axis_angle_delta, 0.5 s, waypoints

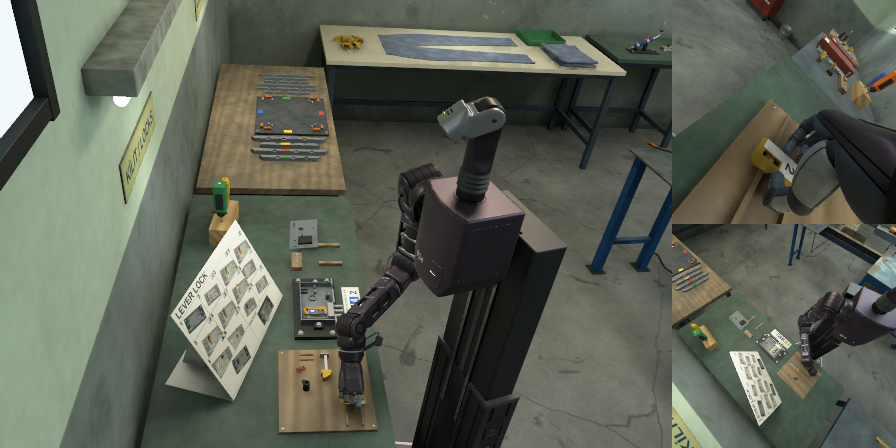R 253 -7 7, 0 0 -100, 26 96 0, 13, tips 14 21 91, 15 56 92, 6 37 58, -8 34 53, -18 33 47. Base. Camera 721 871 1270, -32 -75 -58, -94 34 7

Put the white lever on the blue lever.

position: -0.1 -3.2 3.0; rotation: 0.96 -0.01 0.29 0.3; gripper: 0.0; thumb: 0.0 0.3 -0.1; index: 0.1 -0.5 -0.1; middle: 0.0 0.0 -0.3; ring: 0.0 0.1 -0.3; little: 0.0 0.1 -0.3
base: 0.0 0.0 0.0
